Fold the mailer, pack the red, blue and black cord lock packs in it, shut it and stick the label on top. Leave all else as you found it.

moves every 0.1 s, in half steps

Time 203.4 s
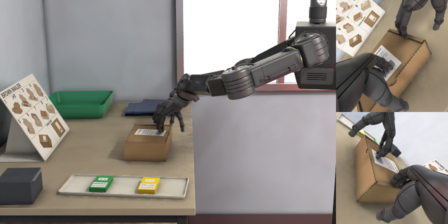C515 R495639736477594475438466429063t512502605i518577605m503577605r489578602l477577591e587594787 L503635702509600496594490466073t512502604i517419605m503414604r489419602l477421590e556576630

L456502505500512498500m500505501
L446502507500510498500m500502501
L442502505500508500500
Rm501489501 L440502505500508500500m500497501
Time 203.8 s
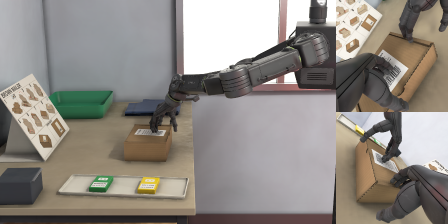C515 R495639736477594475438466429063t512502605i518577605m503577605r489578602l477577591e587594787 L495635703510599496591490460068t512502604i518420605m504424605r489419602l477421590e554576635

L440502505500508500500m500495501
L442502505500508500500m499494501
L442502505500508500500m499493500e483494546
L444502505500508500500m499492500
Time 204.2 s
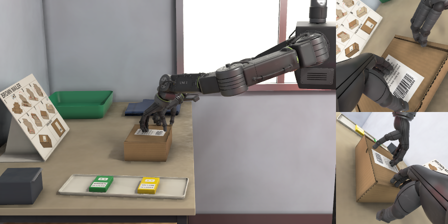C515 R495639736477594475438466429063t512502605i518577605m503577605r489578602l477577591e587594787 L485635704510599495589489455068t512502604i518420605m504424605r489419602l477421590e552575641

L460502503m499491500
Lm499492500
hold
Lm500493500
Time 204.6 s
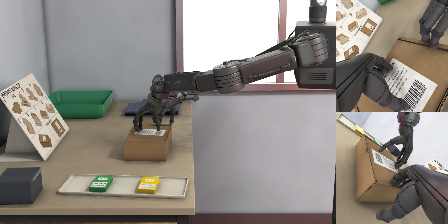C515 R495639736477594475438466429063t512502605i518577605m504577605r489578602l477577591e587594787 L480635704509599495588490453070t512502604i518420605m503419605r489419602l477420590e551575645

hold
hold
R510480516506502492500e498478528 L496484488502514504500
R518444532508506490500 L496464476502526506500m500497501
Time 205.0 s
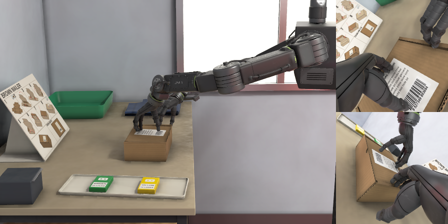C515 R496638737479595477437469429060t512502605i518577605m504573606r489577602l477577591e587594788 L480634703508600495586491450073t512502604i518420605m503414605r489419602l477420590e551575645

R531418556512514486500m500488500 L503444452504530508500m500501500
R547408575514518486500m500503500 L517434430506528508500m500505500
R561414589514522484500m500509499 L527434412506522508500
R567424593514524482500 L529436404506520506500m500503500
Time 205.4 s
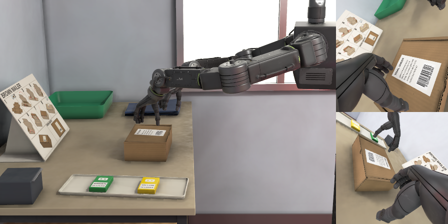C515 R503623750484598486428479434061t512502605i518577605m504573606r489577602l477577591e591585805 L482623692502600497577497437071t512502604i518420605m503418605r490419602l477420590e554571632

R573438593514526480500m500506499 L529446402506518506500
R575452587514526482500e549452579 L527452400506518504500
R559470563510520486500e537466554 L529466394504516504500
L531476390504514502500
